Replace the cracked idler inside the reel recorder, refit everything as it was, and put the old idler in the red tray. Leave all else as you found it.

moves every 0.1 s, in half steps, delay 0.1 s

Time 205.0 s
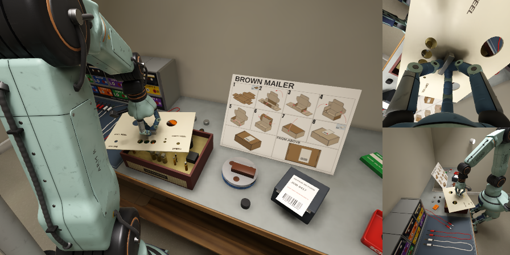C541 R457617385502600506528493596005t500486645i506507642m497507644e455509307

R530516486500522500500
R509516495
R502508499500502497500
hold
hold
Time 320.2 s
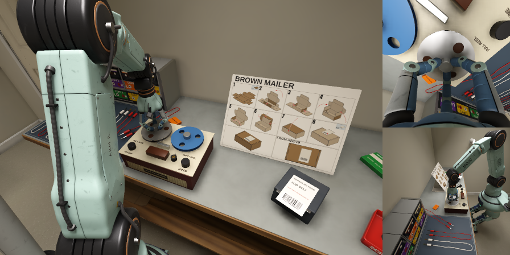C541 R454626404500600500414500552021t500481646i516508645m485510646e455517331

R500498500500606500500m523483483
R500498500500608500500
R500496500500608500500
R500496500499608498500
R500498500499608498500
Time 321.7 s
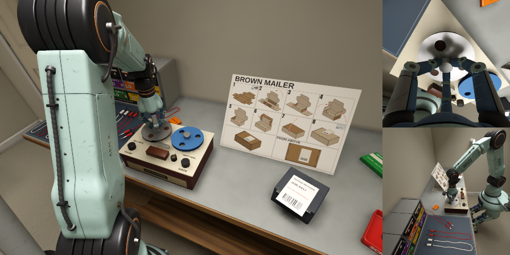C541 R454626404500600500591500459021t500481646i515509645m484510646e455517331

R498496501502608499500
R498498501500606500500
R498496501500600500500
R498496501500562500500
R498496501500522500500m524481483
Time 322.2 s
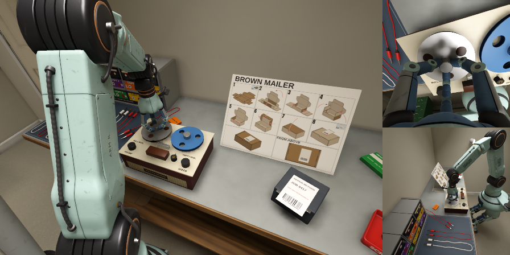C541 R454626404500600500528500404021t500481645i516509646m484510646e455517331

hold
hold
R498496501502496499500t500515493i482491490m519486488
R498496501502490499500t500505498i493497497m507495497
R498496501500478500500t500499500i501500500m499500500
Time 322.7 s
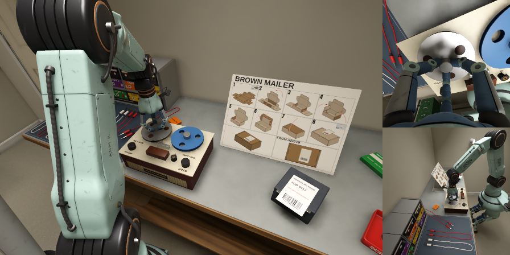C541 R454626404500600500529500404022t500481646i516510646m484510647e455517331

R498498501500462500500t500497500i503501500m497501500
R500500500500432500500t500496500i503501500m497502500
R500500500498406501500
R500500500498394501500t500499500
R500500500501392502500t500499500i502501500m497501500
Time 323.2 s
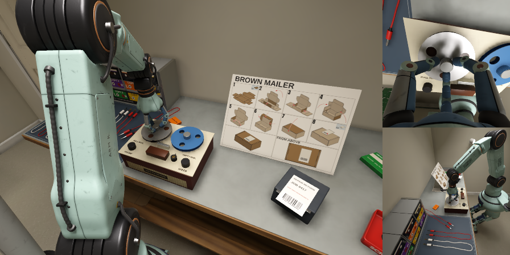C541 R454626404500600500583500444030t500476646i519512646m480512647e455517331

R502500499501394502500t500499500i503501500
R502500499498392501500t500498500
R500500500498394501500
R500500500500394500500t500499501
R500500500501392502500
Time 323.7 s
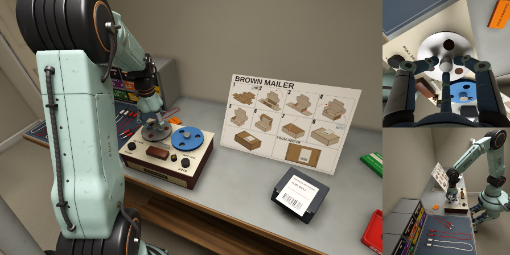C541 R454626404500600500592500539035t500474646i522513646m478513647e455517331

R500500500500392503500
R500500500500392500500
R500500500500392500500
R500500500500392500500
R500500500498392501500
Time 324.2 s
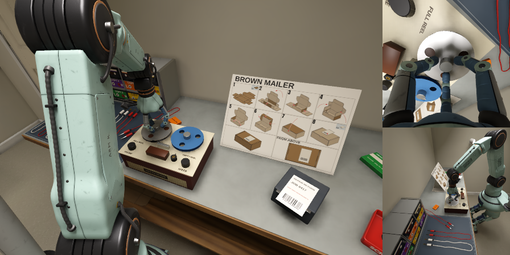C541 R454626404500600500516500599035t500474647i522513646m478513647e455517331

R500500500498392501500
R500500500500392500500
R500500500501394502500
R500500500500394500500
R500500500500392500500
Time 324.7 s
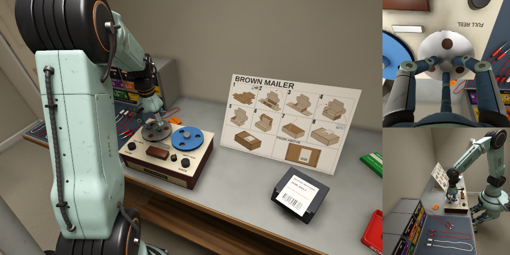C541 R454626404500600500425500566035t500474647i522513646m478513647e455517331

R500500500498394501500
R500500500498392501500
R500500500500394500500
R500500500501394502500
R500500500501400502500
